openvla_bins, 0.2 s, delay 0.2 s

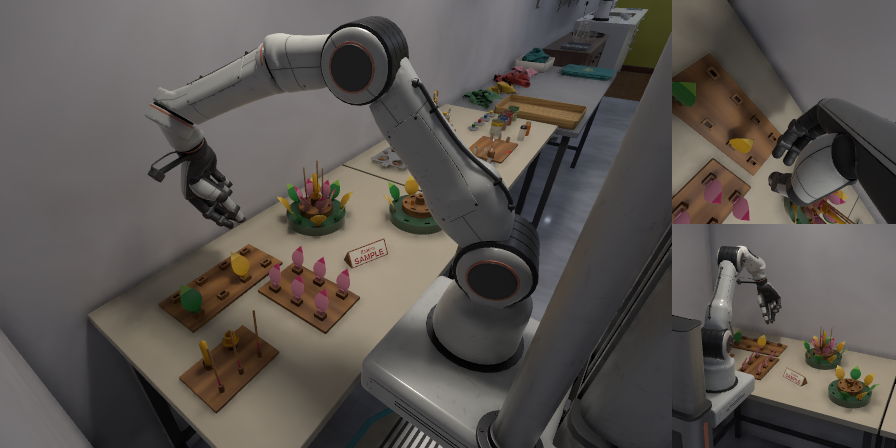R -254 -15 930, 61 65 45, -67 12 74, 20, tips 21 46 177, 34 87 178, 8 87 178, -14 57 94, -30 55 85. Base. Camera 698, -1 -82 -57

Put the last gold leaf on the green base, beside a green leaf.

124 146 139 128 127 127 38 128 128 128 128 128 128 128 128 128 128 128 128 128 128 128 128 128 128
